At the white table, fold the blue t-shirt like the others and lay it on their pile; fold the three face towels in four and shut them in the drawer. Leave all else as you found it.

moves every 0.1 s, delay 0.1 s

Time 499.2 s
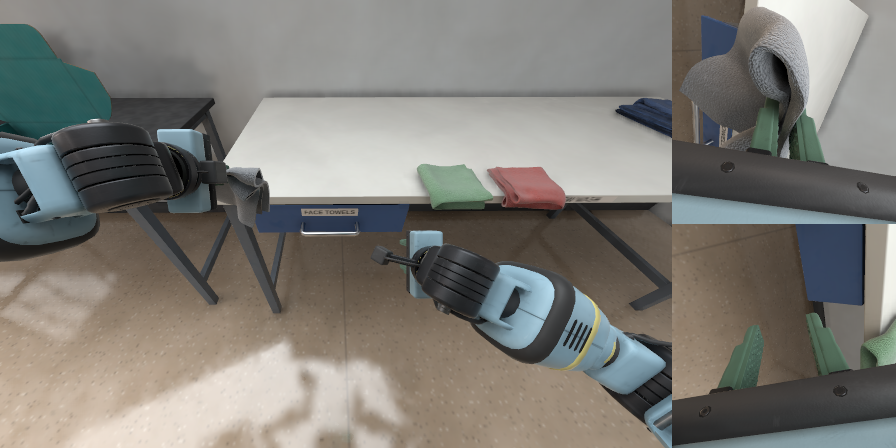C546 R536605327499570571499429570041e607591265 L445564341498557582499418557011e376543267 E500546

R467507514504500500500e483467534 L500500500
R467507514504500501500e479469531
R467507514504500501500e475472528 L500500500499500500500
R468506514504499500497e472476524
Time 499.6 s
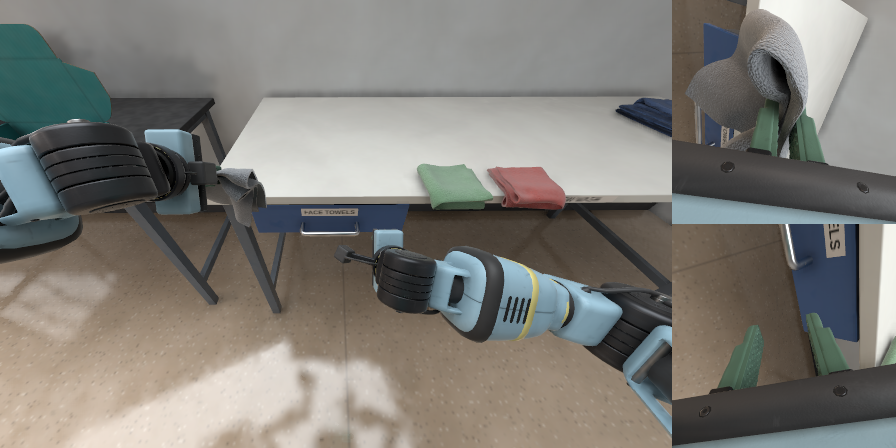C546 R520608334499564577499423564041e595576282 L443564341498557582499418557011e374543265 E500546

R472508514502499500497e474487516
R478509515e477496509
R481510515e479501506
R481510515e479501506
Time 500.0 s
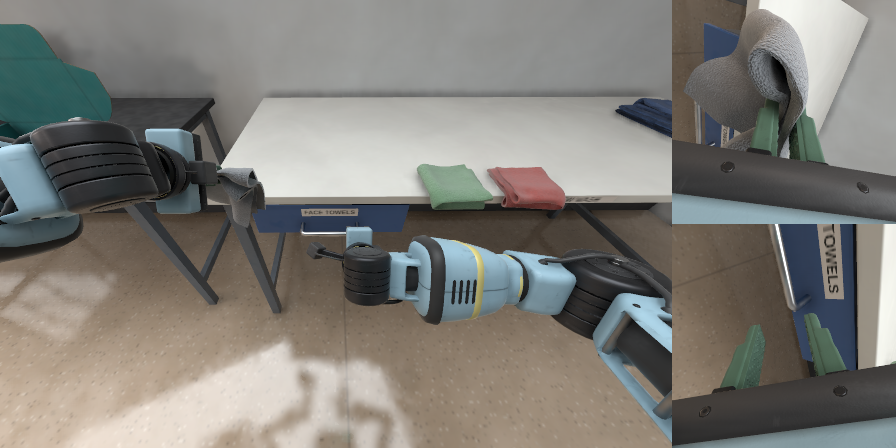C546 R510612340498562579499421562038e587573287 L443564341498558582499418558011e374543266 E500546

R481510515e479496507
R481510515e478491508
R480509515e476489508
R482509514e478490507
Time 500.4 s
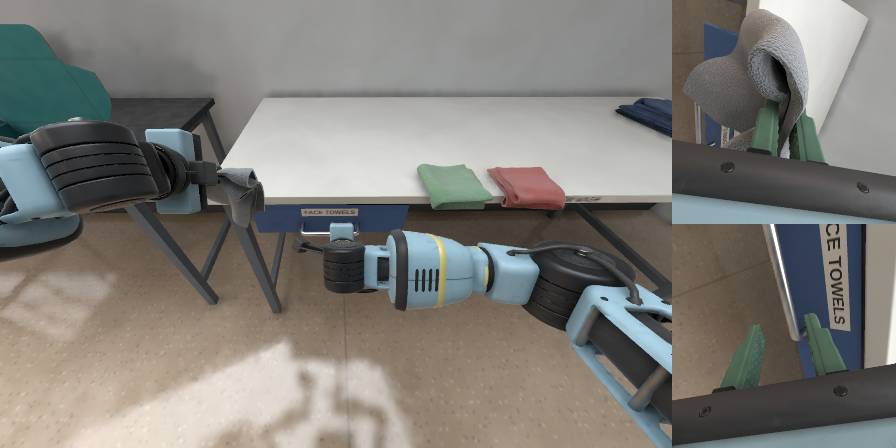C546 R502616347498562579499421562038e578571290 L443564341498558582499418558011e374543266 E500546

R489505509e486493505
Re495497502
L501499499
R500500500
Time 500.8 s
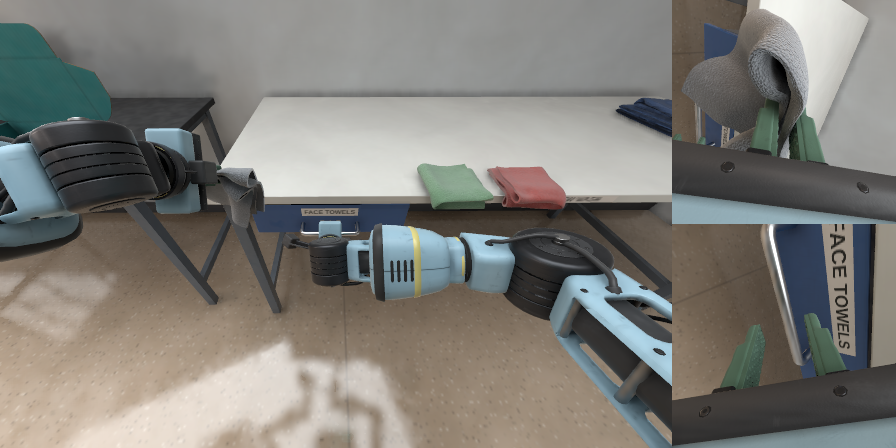C546 R497618350498562579499421562038e572568292 L443564341498558582499418558011e374542266 E500546

hold
hold
hold
L500500500
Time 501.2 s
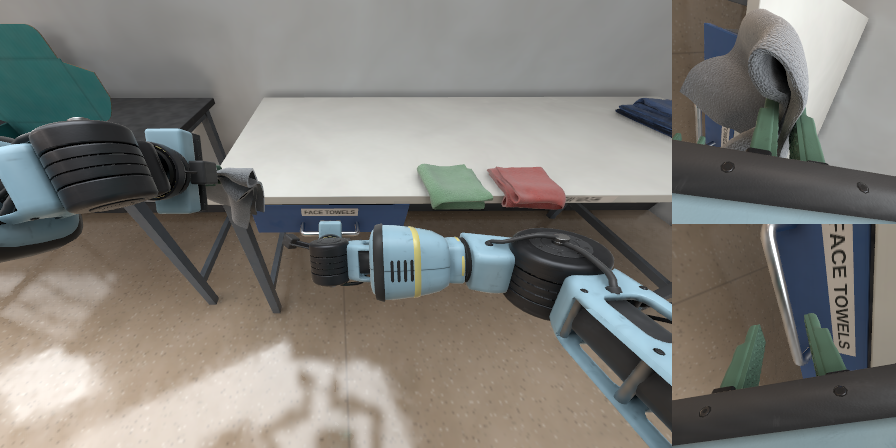C546 R497618350498562579499421562038e572568292 L443564340498558582499418558011e374542266 E500546

hold
hold
hold
hold
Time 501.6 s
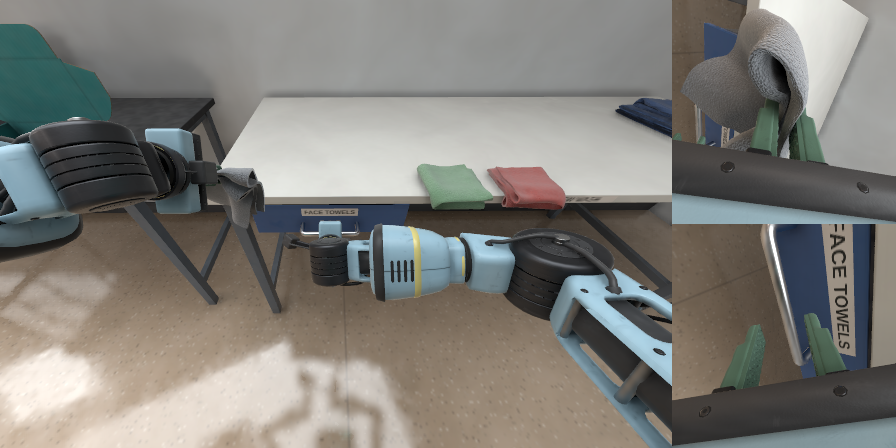C546 R497618350498562579499421562038e572568292 L443564341498558582499418558011e374542266 E500546

hold
hold
hold
hold
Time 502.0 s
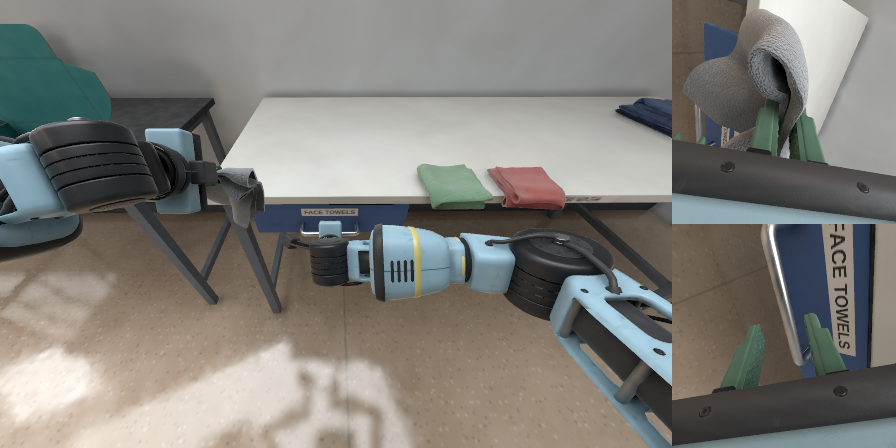C546 R497618350498562579499421562038e572568292 L443564341498558582499418558011e374542266 E500546

hold
hold
hold
hold
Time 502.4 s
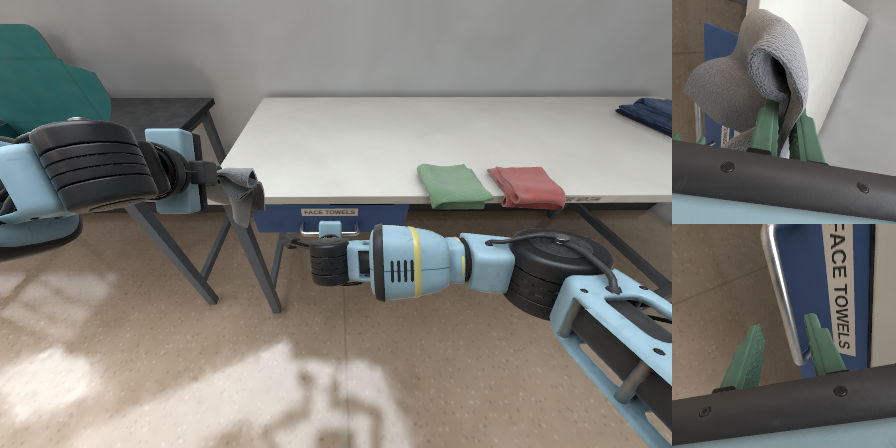C546 R497618350498562579499421562038e572568292 L443564341498558582499418558011e374542266 E500546

hold
R500504505e496495502
R499508510e493491503
R499508512e493495502
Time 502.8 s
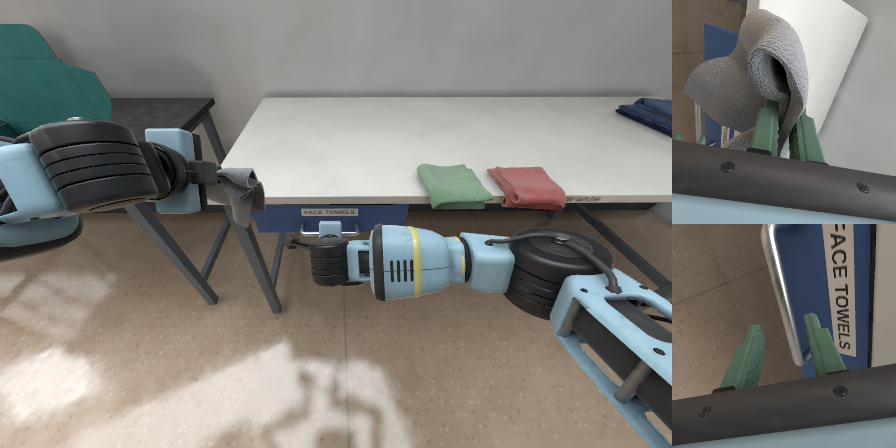C546 R497619351498562579499421562038e571567292 L443564341498558582499418558011e374542266 E500546

R500508512e494500501
R500510512
R500509512500500500497
R500509512
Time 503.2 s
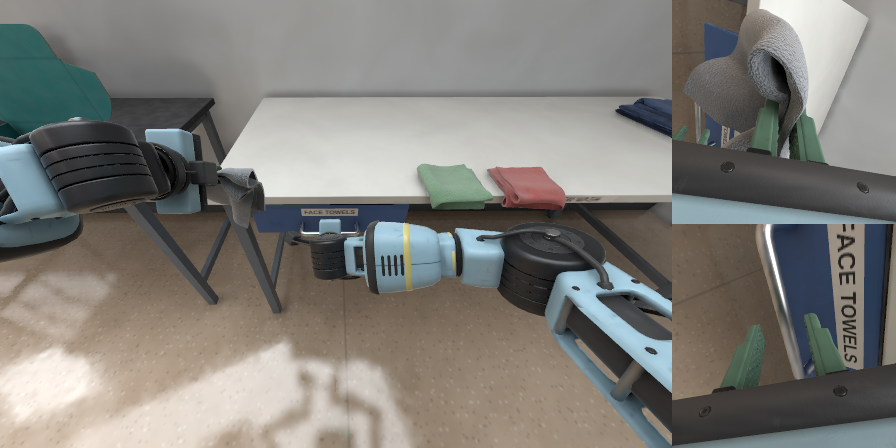C546 R497623356498562579499421562038e568566292 L443564341498558582499418558011e374543266 E500546

R500508511
R500505507
hold
hold
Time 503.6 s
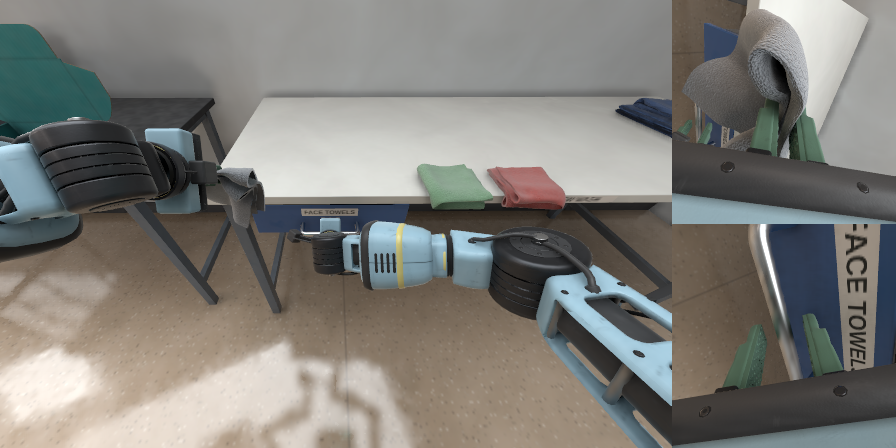C546 R497626361498562579499421562035e566568292 L443564341498558582499418558011e374542266 E500546

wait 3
R499500500
hold
R499500500
hold
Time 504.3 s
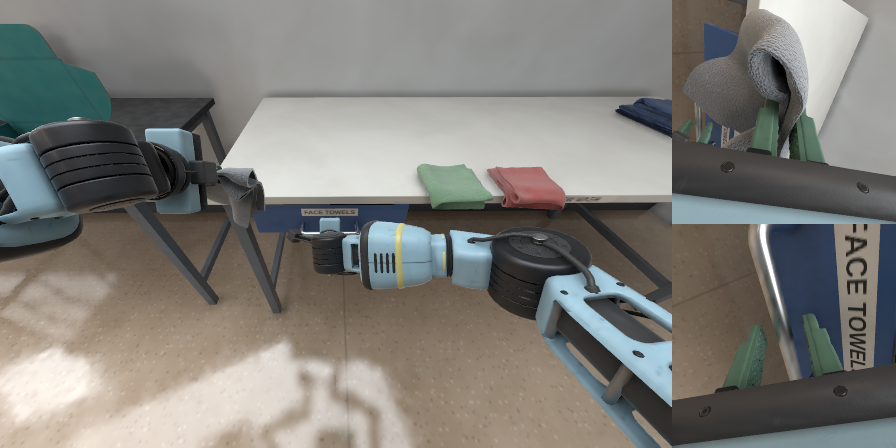C546 R496626361498562579499421562035e566568292 L443564341498558582499418558011e374542266 E500546

hold
R500500500500500500465
hold
hold
hold
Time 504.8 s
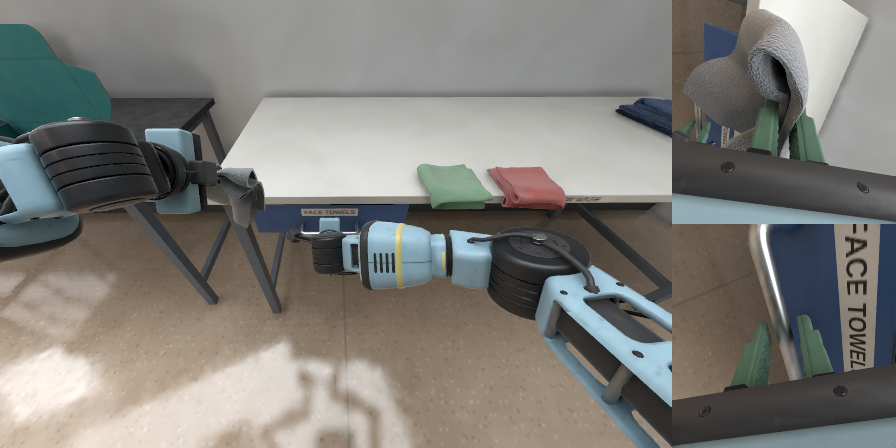C546 R496626361498562579499421562018e566568292 L443564341498558582499418558011e374542266 E500546

hold
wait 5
R500501497
R500501494e501496501
R500501492e500492502
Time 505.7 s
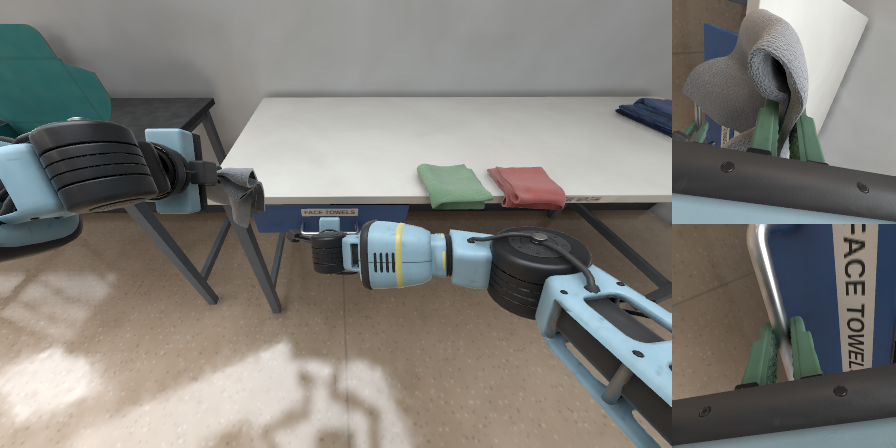C546 R496626361498562579498421562014e566568292 L443564341498558582499418558011e374542266 E500546

R500501491e500492502
Re500496501
hold
hold
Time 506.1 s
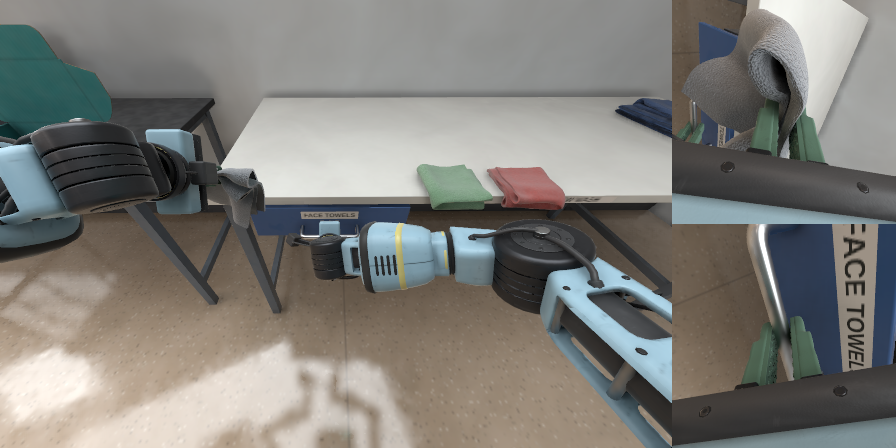C546 R496626358498561579498421561014e566565293 L443564341498558582499418558011e374543266 E500546

R500501490
R500501481
R500501476
R501501477
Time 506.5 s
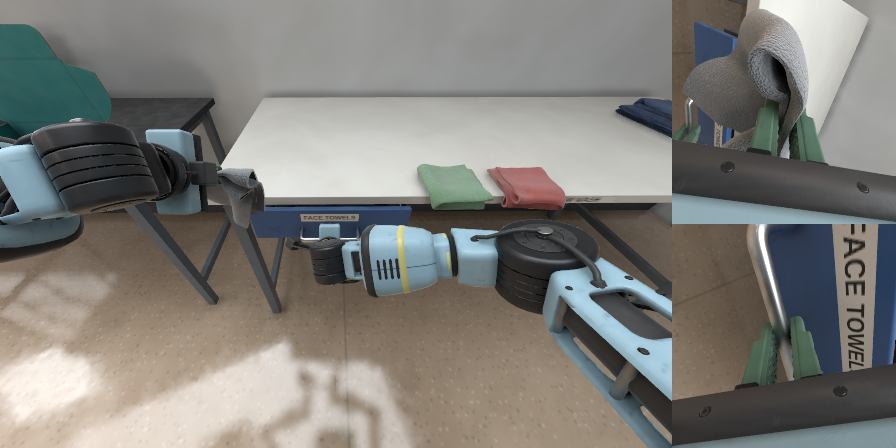C546 R496626353498561579498421561014e568566293 L443564341498558582499418558011e374543266 E500546

R501501478
R501501478e502494502
R501501478e498488504
R501501477e499493502
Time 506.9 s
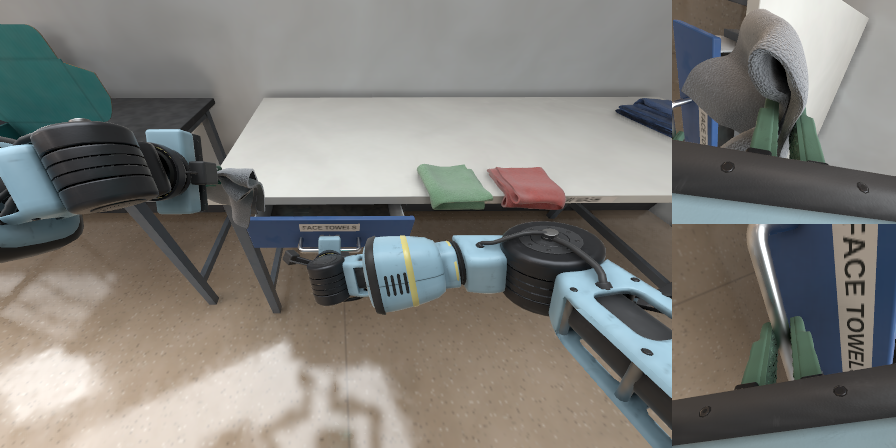C546 R497626345498561579498421561014e569565293 L443564341498558582499418558011e374543266 E500546

R501501477
R501501478
R501501478
R501501477e498496501
